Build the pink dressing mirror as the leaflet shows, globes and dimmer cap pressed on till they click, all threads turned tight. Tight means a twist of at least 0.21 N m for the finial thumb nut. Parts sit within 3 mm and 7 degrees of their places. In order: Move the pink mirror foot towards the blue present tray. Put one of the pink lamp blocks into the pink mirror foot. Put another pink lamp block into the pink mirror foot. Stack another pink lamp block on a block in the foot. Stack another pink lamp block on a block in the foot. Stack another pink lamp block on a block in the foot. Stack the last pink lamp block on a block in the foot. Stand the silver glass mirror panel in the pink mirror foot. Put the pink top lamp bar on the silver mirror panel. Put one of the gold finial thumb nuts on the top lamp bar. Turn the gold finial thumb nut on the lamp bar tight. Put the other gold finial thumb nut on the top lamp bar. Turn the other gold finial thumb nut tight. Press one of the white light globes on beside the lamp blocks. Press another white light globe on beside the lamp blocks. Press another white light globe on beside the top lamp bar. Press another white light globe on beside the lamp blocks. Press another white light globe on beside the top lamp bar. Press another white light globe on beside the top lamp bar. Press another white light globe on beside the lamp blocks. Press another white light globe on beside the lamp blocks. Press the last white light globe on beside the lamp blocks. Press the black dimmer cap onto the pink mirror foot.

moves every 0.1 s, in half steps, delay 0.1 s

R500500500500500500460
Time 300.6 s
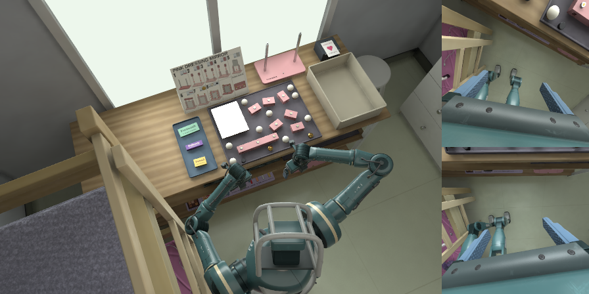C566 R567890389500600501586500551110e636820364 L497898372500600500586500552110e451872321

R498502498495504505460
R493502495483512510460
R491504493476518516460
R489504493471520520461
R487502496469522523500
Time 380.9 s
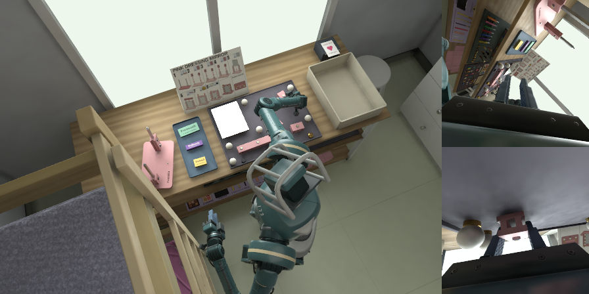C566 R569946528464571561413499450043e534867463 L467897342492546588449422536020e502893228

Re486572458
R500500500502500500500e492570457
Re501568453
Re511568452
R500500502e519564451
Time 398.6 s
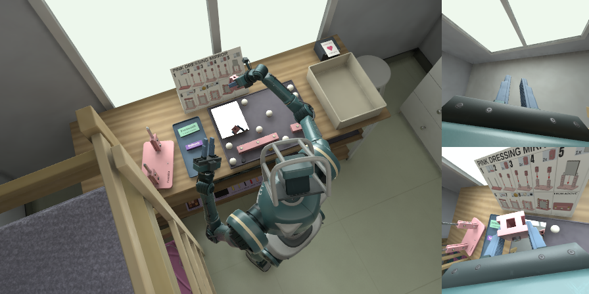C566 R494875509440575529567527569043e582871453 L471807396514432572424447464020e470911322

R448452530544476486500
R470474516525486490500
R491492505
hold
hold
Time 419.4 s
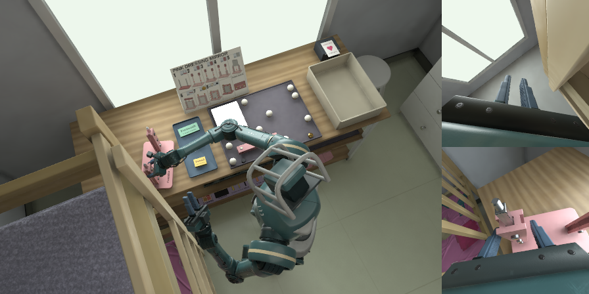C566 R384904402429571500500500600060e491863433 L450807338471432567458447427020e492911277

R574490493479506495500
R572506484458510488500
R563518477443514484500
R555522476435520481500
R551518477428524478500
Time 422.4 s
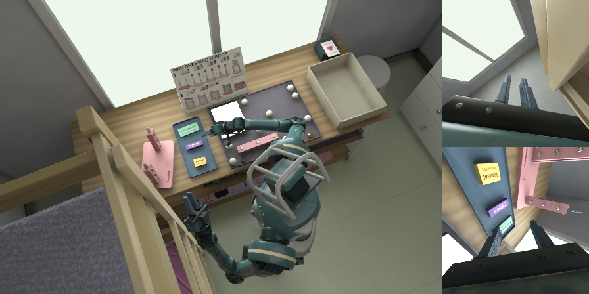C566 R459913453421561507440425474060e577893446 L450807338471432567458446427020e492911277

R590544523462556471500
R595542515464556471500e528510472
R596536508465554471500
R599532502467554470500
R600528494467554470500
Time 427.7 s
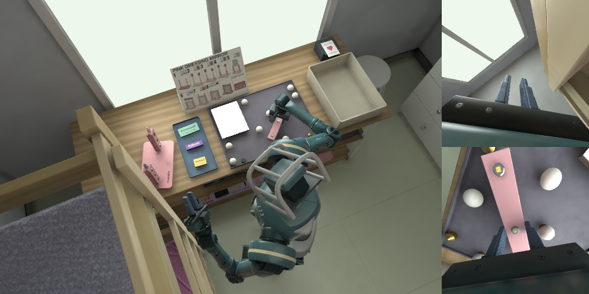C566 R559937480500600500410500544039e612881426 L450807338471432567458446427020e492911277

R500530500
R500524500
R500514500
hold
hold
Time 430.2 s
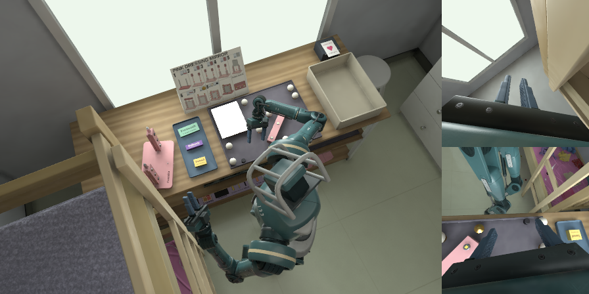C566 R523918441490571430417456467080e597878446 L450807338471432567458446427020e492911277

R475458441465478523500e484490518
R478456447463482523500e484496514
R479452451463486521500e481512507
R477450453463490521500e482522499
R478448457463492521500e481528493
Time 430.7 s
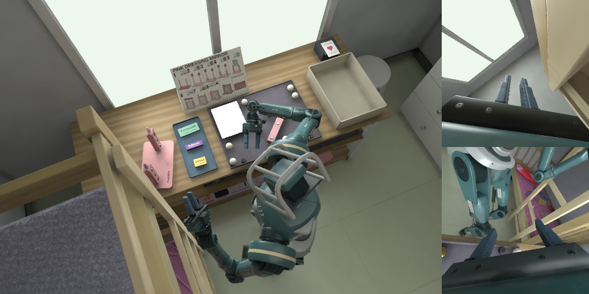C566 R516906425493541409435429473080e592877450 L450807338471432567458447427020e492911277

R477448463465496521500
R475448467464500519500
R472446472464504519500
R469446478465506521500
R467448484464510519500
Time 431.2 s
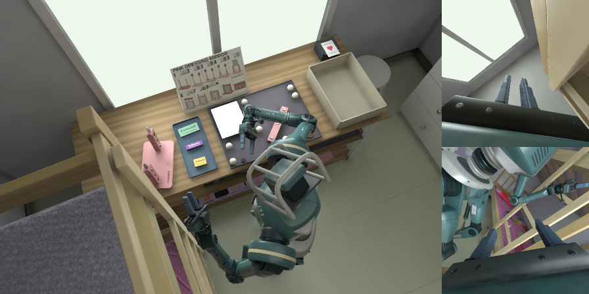C566 R509891416489507401451413499080e587885447 L450807338471432567458447427020e492911277

R466450491466516519500
R465452497468520517500
R464454501470522516500
R461458508472524514500
R459460512474528514500
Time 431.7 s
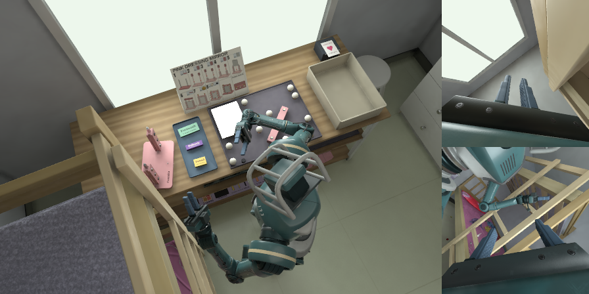C566 R500878414475474407470411533080e584895440 L450807338471432567458447427020e492911277

R458466518475532512500
R459472522479534509500
R459476526481534509500
R462480530483536507500
R463486536484538504500
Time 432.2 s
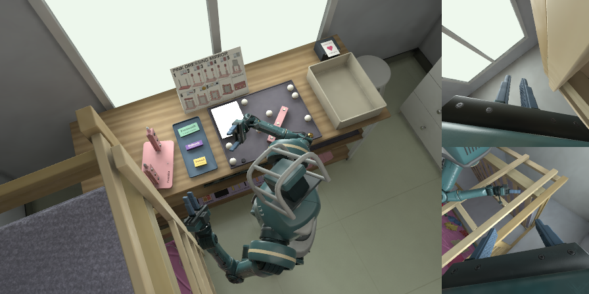C566 R488870420453453426492418557080e582903430 L450807338471432567458447427020e492911277

R463490538486540504500
R465494541488540502500
R468498543490540499500
R472504544492540497500
R474508546493540495500
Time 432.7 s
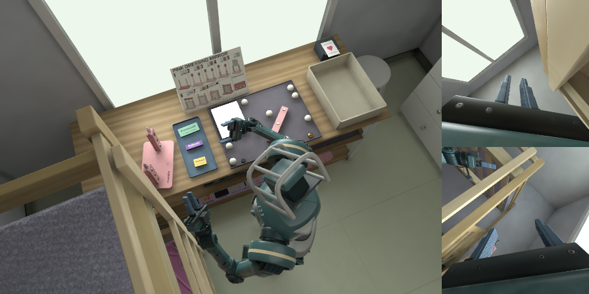C566 R479868431431445454517425564080e581909420 L450807338471432567458447427020e492911277

R479512549495542495500
R483516549497542492500e496514460
R485518549497540490500
R489522550496540488500
R493526549498540486500
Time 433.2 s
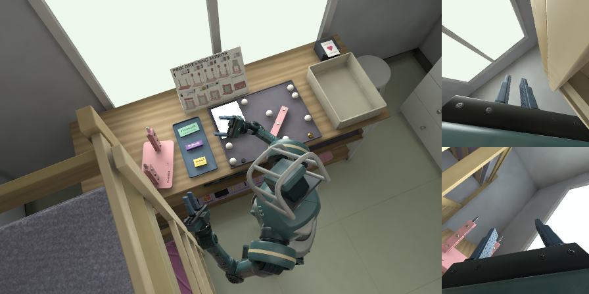C566 R474872445415449486535426557080e581912410 L450807338471432567458447427020e492911277

R499528549498538484500
R503532548500538484500
R505536546499538482500
R508538543499536480500
R514540540499536478500
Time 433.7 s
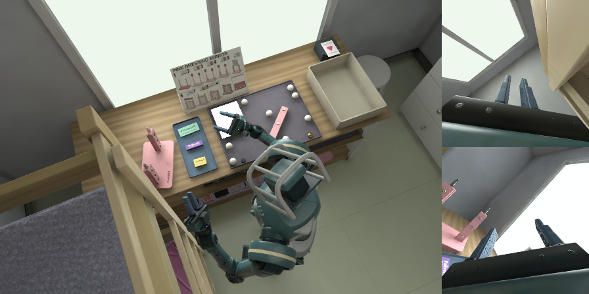C566 R474880458409463519542420543080e583913403 L450807338471432567458447427020e492911277

R520542538499534476500
R521546535498534474500
R525548533498532474500
R529548530496530472500
R532550524496528470500
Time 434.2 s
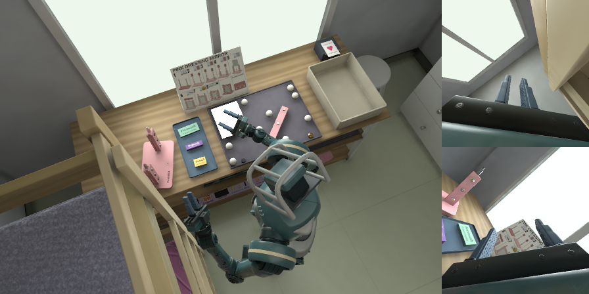C566 R480893468413485548533411532080e591909403 L450807338471432567458447427020e492911277

R535552519496528470500
R538554515493526469500
R540554508493524467500
R543554502493522465500
R544556498491520465500
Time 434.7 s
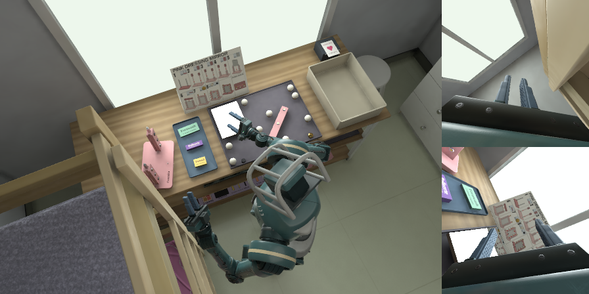C566 R490907472427512567513406531080e602898414 L450807338471432567458446427020e492911277

R545554490489518465500
R544552484487516465500
R540546482488512469500e509480521
R534538485490508473500
R521522491494506485500
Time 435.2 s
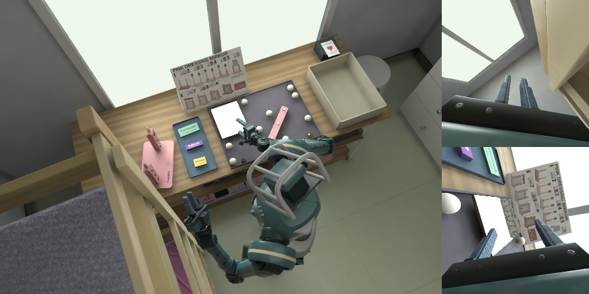C566 R502921468445539574489409540080e606892419 L450807338471432567458447427020e492911277

hold
hold
hold
R499526504
R497550508
R497560508
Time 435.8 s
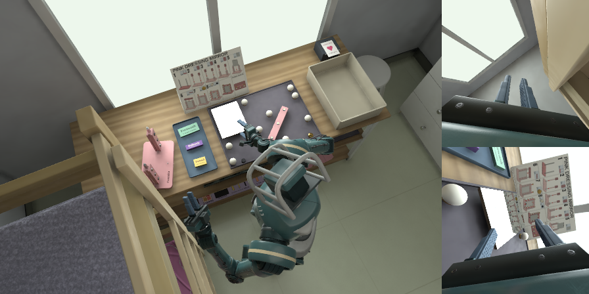C566 R503925468448543574486410542080e606892419 L450807338471432567458447427020e492911277

R497556510
R494538517
R493522523
R492508529
R492500527500502500486
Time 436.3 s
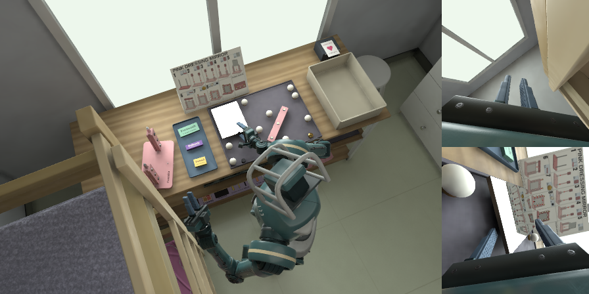C566 R502937472448543574486410542080e603896417 L450807338471432567458447427020e492911277

R494490515
R498482502500500500474
R502476498
R500474498500500500478
R498476500
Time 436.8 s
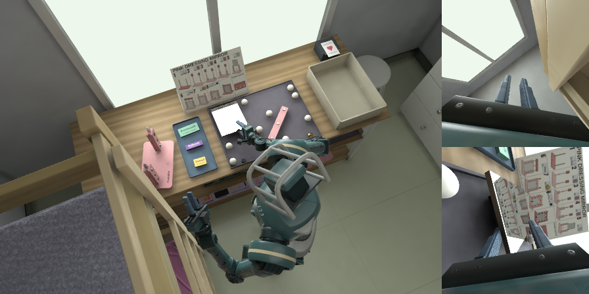C566 R501934475448543574486410542053e602895421 L450807338471432567458447427020e492911277

R498478502500500500481
R499480504
R499478506500500500469
R499480506
R497482507
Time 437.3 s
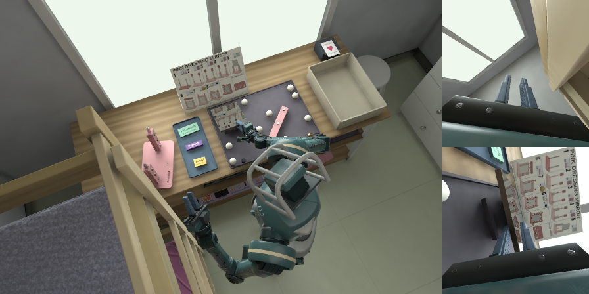C566 R501928476449543574486410542017e603893424 L450807338471432567458447427020e492911277

R499488504
hold
hold
hold
R503466492e508486511
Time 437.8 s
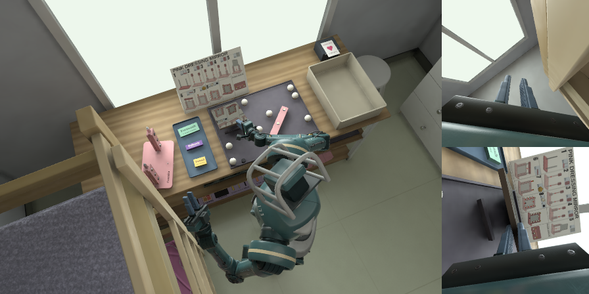C566 R500926477449544574486411543011e603892425 L450807338471432567458446427020e492911277

R504430487502500502500e512476516
R499402492506506511500e505488509
R497392505507518521500e488512500
R493396523505530534500e464540491
R489406538504538544500e439562486
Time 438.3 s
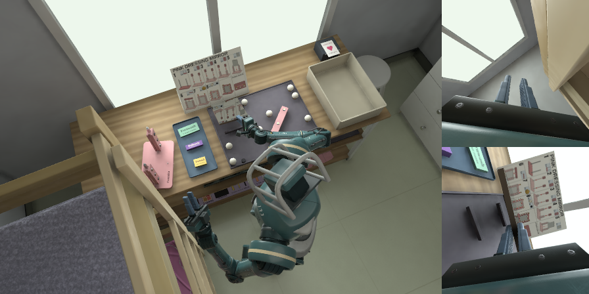C566 R501907476451540578494410543011e603890429 L450807338471432567458447427020e492911277

R492412544503546550500e419570485
R498414541500548555500
R503418534494550559500
R504422528489552562500
R505430520485552565500
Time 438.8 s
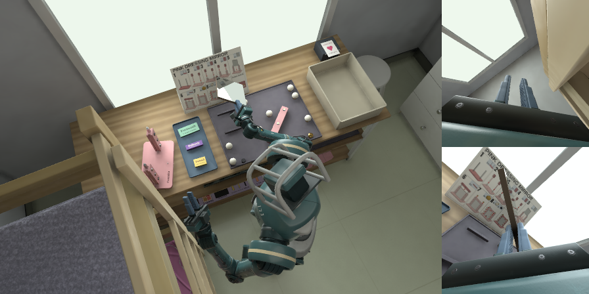C566 R500884486476526594552422535011e579907426 L450807338471432567458446427020e492911277

R504438514481550567500
R501446506477548566500
R494454499475546562500e340486480
R487460492474542558500e328470454
R482464486473538554500e328450440
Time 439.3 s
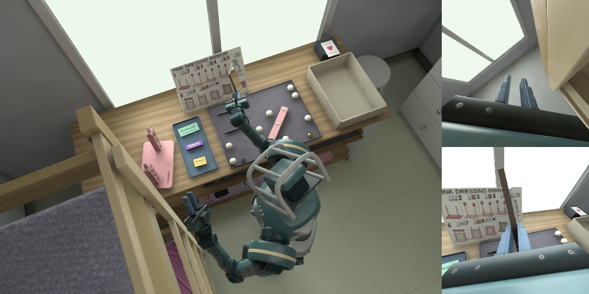C566 R501869489503542590596475508011e535910423 L450807338471432567458446427020e492911277

R477464483473534550500e342428440
R473464482472530546500e361408443
R471462480471528540500e378392449
R469460480469528537500e396380454
R469458480468528533500e418374463
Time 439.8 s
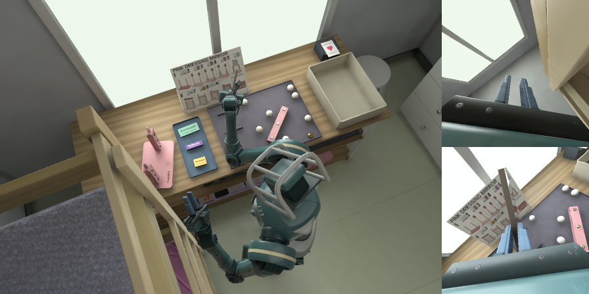C566 R495861485505570571596518476011e494888408 L450807338471432567458447427020e492911277

R469454480470526529500e440376474
R469452480469526525500e455376482
R469450484468524519500e468374490
R470448490469524510500e484380502 Le500500500
R471446498470524504500e496384515 Le501496496
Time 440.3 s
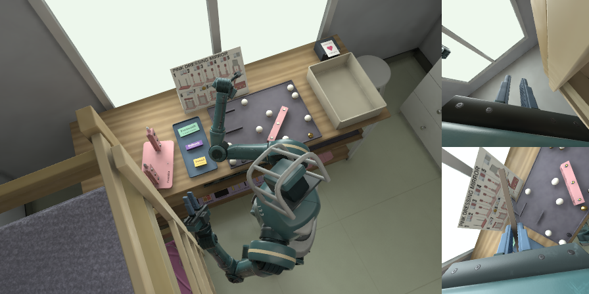C566 R486850480501590543579526445011e478853403 L450807338471432567458446427020e491911278

R470448514473520496500e508392529
R467454527478516487500e518402544
R463466540487508482500e523420547
R462478544495502482500e525440545
R476488528501498490500e516466528
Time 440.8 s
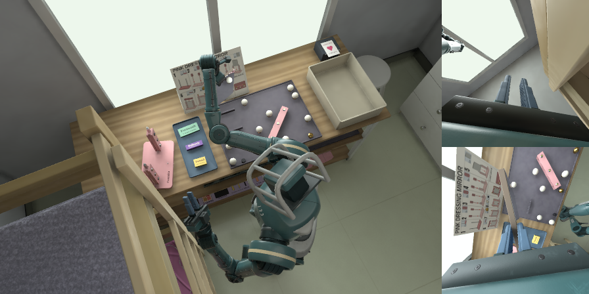C566 R478838485514597519569504428011e481825412 L450807338471432567458446427020e491911277

R491494509
hold
hold
R500498498500500498500
hold
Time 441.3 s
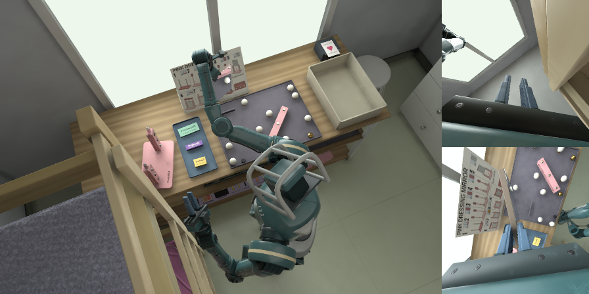C566 R475836488518597519570501428011e483821415 L450807338471432567458446427020e491911278

B500499504
B499496516
B498492532
B497489547
B496486558
